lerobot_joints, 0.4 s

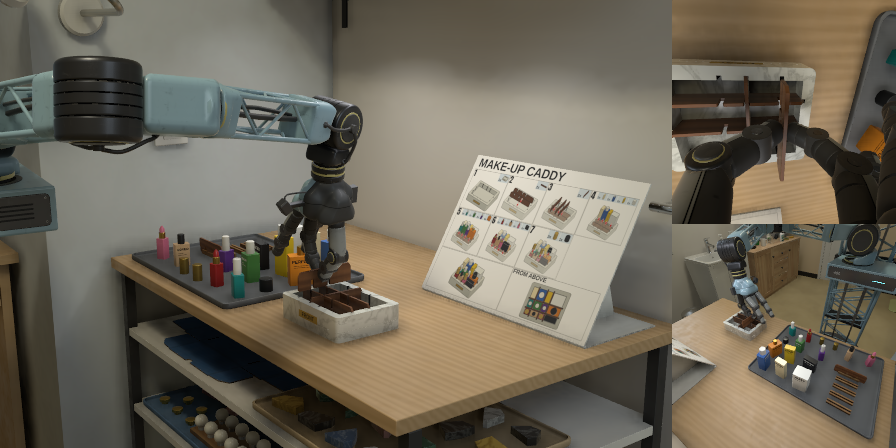R joints 83 82 83 107 -74 76 -74, 602 -292 98, 2 20 -98, -9 98 19, 0, tips 0 -12 176, 30 103 173, 0 10 177, -30 96 176. Torso joints 531. Camera -156 -1680 544, 48 85 -22, 87 -50 -1
{"j1.pos": 83.2, "j2.pos": 81.6, "j3.pos": 83.0, "j4.pos": 107.5, "j5.pos": -73.8, "j6.pos": 75.6, "j7.pos": -73.7, "grip.pos": 0, "thumb_x.pos": 0.0, "thumb_y.pos": -11.8, "thumb_z.pos": 175.7, "index_x.pos": 30.3, "index_y.pos": 103.4, "index_z.pos": 173.0, "middle_x.pos": 0.0, "middle_y.pos": 9.8, "middle_z.pos": 177.2, "ring_x.pos": -30.3, "ring_y.pos": 95.8, "ring_z.pos": 175.8, "t1.pos": 530.8}

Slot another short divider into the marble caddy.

{"j1.pos": 86.3, "j2.pos": 85.5, "j3.pos": 84.5, "j4.pos": 107.3, "j5.pos": -72.7, "j6.pos": 73.5, "j7.pos": -78.0, "grip.pos": 0, "thumb_x.pos": 0.0, "thumb_y.pos": 0.0, "thumb_z.pos": 170.5, "index_x.pos": 30.3, "index_y.pos": 103.4, "index_z.pos": 173.1, "middle_x.pos": 0.0, "middle_y.pos": -7.3, "middle_z.pos": 169.2, "ring_x.pos": -30.3, "ring_y.pos": 95.4, "ring_z.pos": 175.9, "t1.pos": 530.6}
